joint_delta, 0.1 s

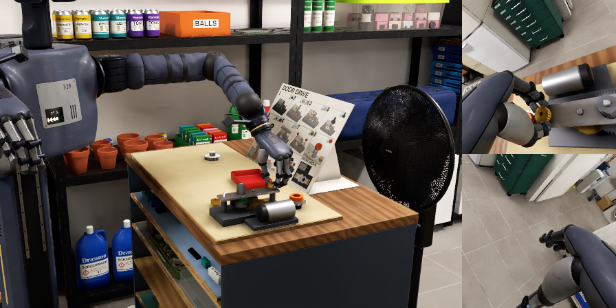R joints 2 113 14 122 95 -61 40, 454 -353 306, 0 0 -100, 100 0 0, 96, tips 15 -12 123, 21 106 124, 4 106 125, -13 107 122, -28 104 102. L joints 93 63 -105 102 64 -48 43, 586 306 95, 0 1 -100, -99 14 0, 18, tips 14 -30 124, 24 -62 126, 7 -63 125, -10 -42 56, -22 -42 51. Torso joints 672. Base. Camera 1283 -882 590, -55 78 -29, 82 58 0

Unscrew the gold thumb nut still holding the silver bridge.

R501499499500499500500500 L490459512528380345800485t503486496i498509497m500504498r500500500l501501501 B500500500
